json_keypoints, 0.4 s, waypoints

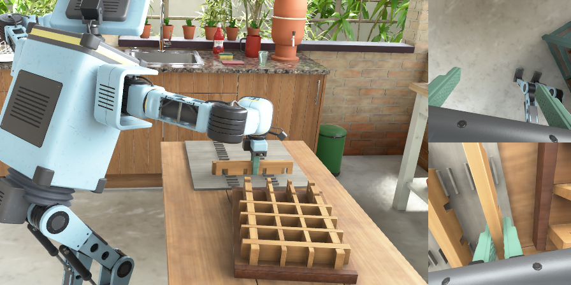R 389 -495 66, 0 0 -100, -68 -73 0, 12. L 409 437 241, 0 0 -100, 0 -100 0, 110. Base. Camera -777 -1238 706, 73 58 -37, 64 -77 5
{"right": {"points": [388.2, -494.5, 185.5, 399.4, -483.1, 65.5, 377.9, -506.3, 65.5]}, "left": {"points": [408.9, 437.1, 360.5, 409.0, 372.1, 240.5, 408.8, 502.1, 240.5]}, "base": [0.0, 0.0, 0.000]}

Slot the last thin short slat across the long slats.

{"right": {"points": [355.3, -555.8, 231.2, 362.4, -548.6, 111.2, 347.9, -562.4, 111.2]}, "left": {"points": [408.8, 437.2, 360.6, 408.9, 372.2, 240.6, 408.7, 502.2, 240.5]}}
